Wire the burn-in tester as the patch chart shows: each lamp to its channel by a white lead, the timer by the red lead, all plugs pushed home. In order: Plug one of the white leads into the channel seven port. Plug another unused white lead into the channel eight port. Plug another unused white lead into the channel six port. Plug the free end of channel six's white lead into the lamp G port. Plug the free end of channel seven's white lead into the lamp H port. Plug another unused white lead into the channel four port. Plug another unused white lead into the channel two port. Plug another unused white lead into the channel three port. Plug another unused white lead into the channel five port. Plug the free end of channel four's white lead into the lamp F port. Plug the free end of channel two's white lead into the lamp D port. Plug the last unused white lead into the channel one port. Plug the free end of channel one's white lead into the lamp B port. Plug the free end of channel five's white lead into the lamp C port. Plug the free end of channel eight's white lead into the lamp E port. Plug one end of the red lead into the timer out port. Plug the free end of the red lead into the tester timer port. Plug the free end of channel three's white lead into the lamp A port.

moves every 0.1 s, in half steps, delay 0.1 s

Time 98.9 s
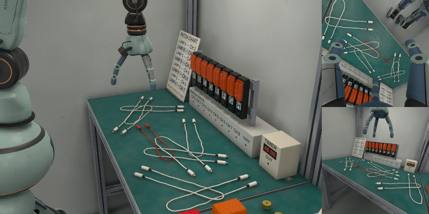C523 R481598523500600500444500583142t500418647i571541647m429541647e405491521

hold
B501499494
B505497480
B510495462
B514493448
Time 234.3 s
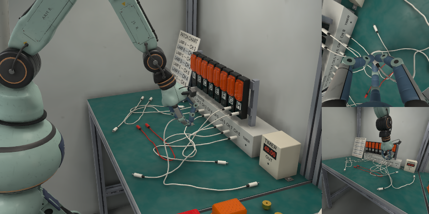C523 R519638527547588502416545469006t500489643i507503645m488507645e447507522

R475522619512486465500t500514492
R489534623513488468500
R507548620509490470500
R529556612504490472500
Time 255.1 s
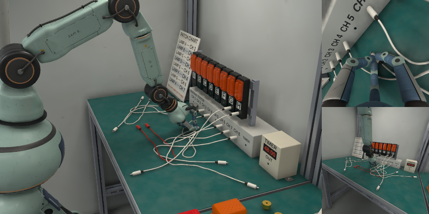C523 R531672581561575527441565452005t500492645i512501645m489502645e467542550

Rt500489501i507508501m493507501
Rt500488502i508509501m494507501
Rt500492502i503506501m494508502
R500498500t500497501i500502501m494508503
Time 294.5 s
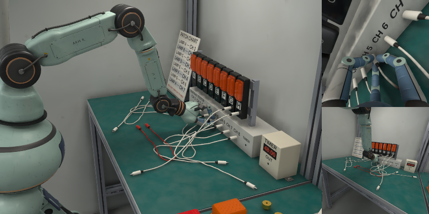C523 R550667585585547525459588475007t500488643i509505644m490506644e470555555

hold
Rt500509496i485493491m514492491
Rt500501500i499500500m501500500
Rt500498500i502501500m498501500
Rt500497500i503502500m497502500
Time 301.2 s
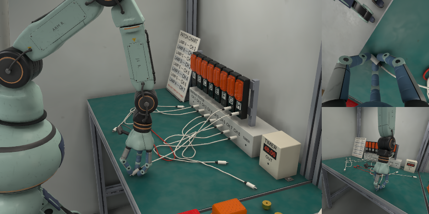C523 R475671503484598492589518541015t500480645i511506647m488507647e464525513

R500506500i493496496
Rm508496496
hold
Rt500504499i492495496m510495495
R500502500t500505498i491495495m511494494
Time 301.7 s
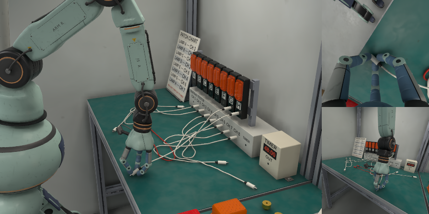C523 R475671503483598492589518541014t500481645i511506646m489506647e464525513

R501480503500500496500t500506498i490494494m512493493
R503452507500496488500t500507498i488494494m512493493
R512418519503480480500t500507498i487495493m512494493
R524400534504462474500t500507497i486496493m513494493
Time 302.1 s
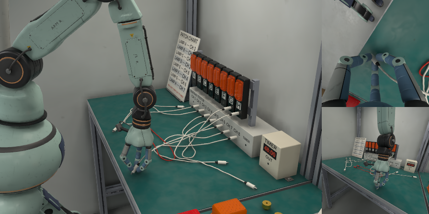C523 R476664504489599492589513544010t500483645i510503646m490504646e456515515

R533408545504444472500t500508496i485495492m514493492
R539428550500430469500t500508496i484495491m515493491
R543446553496424469500t500509496i484494491m516492491
R542458550493426470500i483494490m518492489
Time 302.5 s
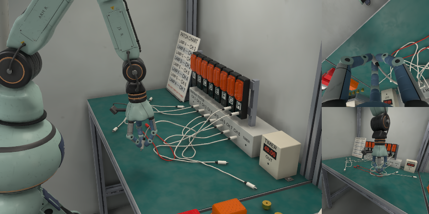C523 R484646514514599494562495578009t500484644i509503645m490504646e440502520

R528476534495450478500t500509495i482493489m519491488
R512492515t500510495i481493488m520491487
Ri480492487m521490486
R499502502500500500500t500511494i479492486m522490485
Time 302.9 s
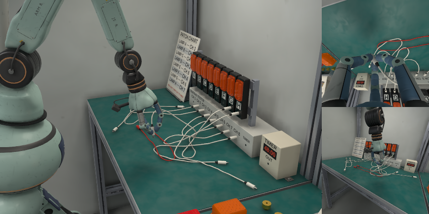C523 R490641520528596498535492593008t500485644i509503645m490504646e437501521

Rt500512494i478492486m523489485
Ri477491485m523489484
Rt500513493i476491484m524488483
Rt500514493i475490483m525488482
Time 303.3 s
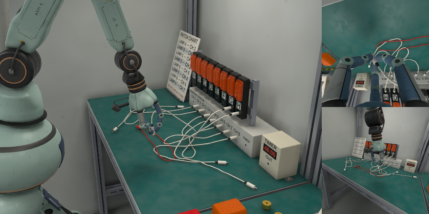C523 R490641520528596498535492593008t500485644i509503645m490504646e437501521

Rt500515492i474490482m526488481
R502500501i474489481m527487480
R507498507499494497500t500516491i473489480m528487479
R518494516500486493500i472489479m529486478
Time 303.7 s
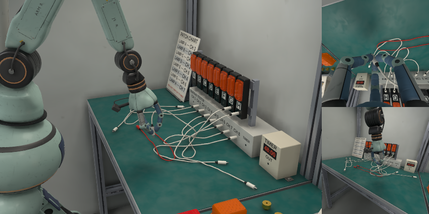C523 R490641520528596498535491593007t500485644i509504645m490504646e438501521

R533488530499472487500t500517490i471488478m530486477
R546486540494460482500t500518490i471488477m530485476
R548488544492454479500
R547490541490452478500
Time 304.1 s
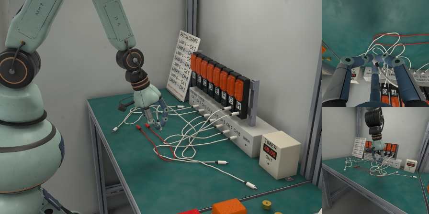C523 R497639526536593503516491598007t500486643i508504645m491505646e438501523

R546492540490452478500
R544492539488452478500
R540494537486454477500i470487476m531485475
R542498535484454476500
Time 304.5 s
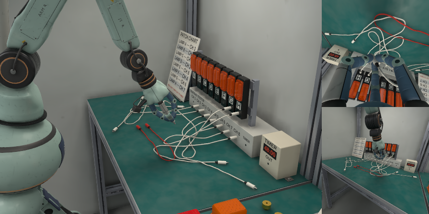C523 R508637536549586512475501597007t500486643i508504645m491505646e441503525

R540498534483454475500
R540500534483456475500
R540500534482456472500
R540502534480456471500
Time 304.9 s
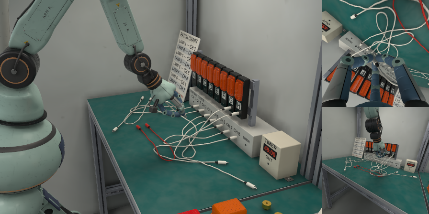C523 R517636544559578519446521582007t500486643i508504645m491505646e446507527

R539504536479458473500
R540506537478460472500
R542506535477462469500i470488477m531486475
R543508536478464467500
